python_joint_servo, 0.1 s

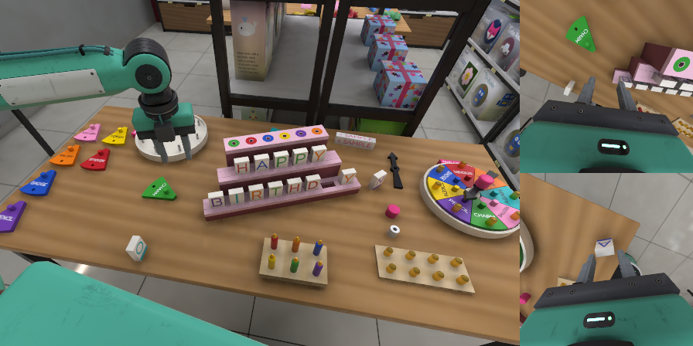R joints 81 89 -92 113 -95 80 -105, 440 -520 877, 0 0 -100, -78 -63 1, 42. L joints 107 69 -104 122 96 -89 83, 470 335 987, 0 1 -100, 50 -87 -1, 42. Torso joints 600. Base. Camera 129 24 1389, 64 21 -74, 31 -95 0
right.servo_j([1.412, 1.551, -1.607, 1.964, -1.653, 1.395, -1.831])
right.gripper.move(0.042)
left.servo_j([1.871, 1.198, -1.812, 2.134, 1.674, -1.556, 1.443])
left.gripper.move(0.042)
torso.move(0.600)
base.move(0.000, 0.000, 0.000)

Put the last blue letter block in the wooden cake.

right.servo_j([1.406, 1.547, -1.609, 1.958, -1.654, 1.389, -1.831])
right.gripper.move(0.054)
